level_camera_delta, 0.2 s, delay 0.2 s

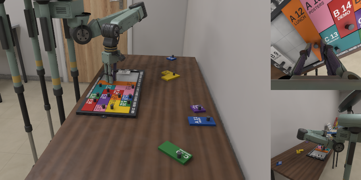R -119 477 1097, -1 100 0, -61 -1 -79, 28. Base. Camera 517, 0 44 90, 100 -1 0

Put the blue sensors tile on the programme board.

R500483500
